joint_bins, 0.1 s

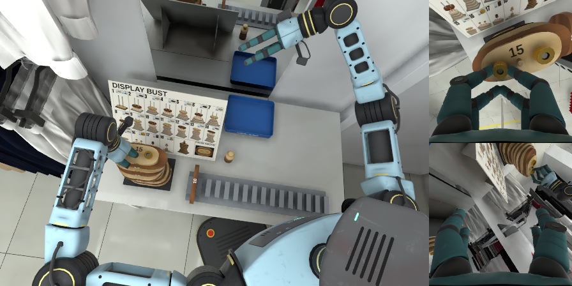R joints 85 32 -47 75 101 -84 -73, 584 -84 475, 23 74 -64, -52 65 56, 112, tips 19 -66 131, 19 66 131, -19 66 131, -19 -66 131. L joints 92 68 -83 98 91 -98 71, 476 353 268, 1 0 -100, -76 -66 -1, 16, tips 19 15 130, 19 -17 131, -19 -5 126, -19 4 127. Torso joints 730. Base. Camera 203 226 1006, 28 -20 -94, -35 -93 9

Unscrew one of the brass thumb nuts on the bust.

128 128 128 128 128 128 128 255 128 128 128 128 128 128 128 128 128 128 128 128 129 128 127 130 129 128 173 3 128 128 128 128 128 128 128 128 128 128 128 128 128 128 128 128
